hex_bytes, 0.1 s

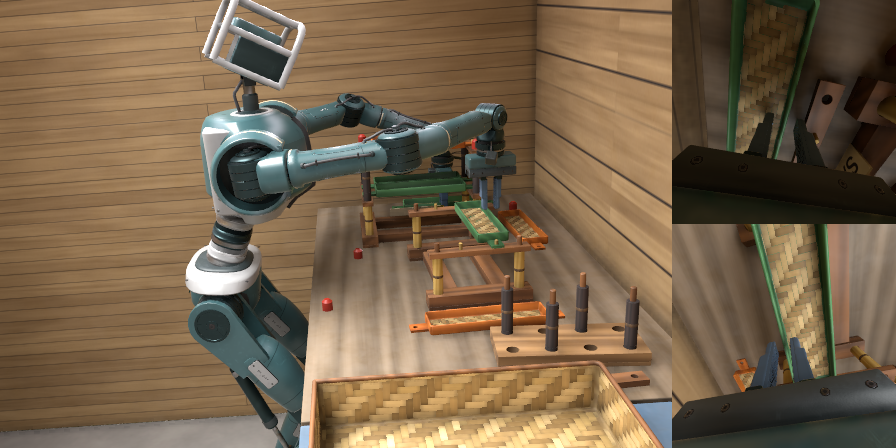R 333 507 1600, 0 100 0, -100 0 -5, 18. L 293 657 2118, 0 100 0, -2 0 -100, 28. Base. Camera 1478, -2 31 95, 100 8 0

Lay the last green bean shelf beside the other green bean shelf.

800800800800800800D648007FD804800800800BE1800800800
